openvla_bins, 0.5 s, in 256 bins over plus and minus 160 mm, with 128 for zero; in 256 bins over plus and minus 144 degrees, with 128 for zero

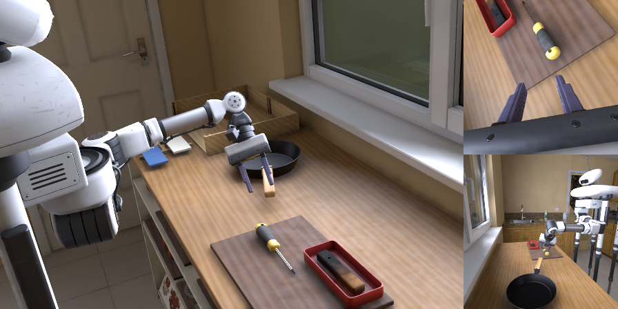R 73 77 1406, 32 93 -19, -93 35 9, 46. Base. Camera 760, -12 -91 -40

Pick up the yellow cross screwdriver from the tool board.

122 174 85 109 118 130 106 128 128 128
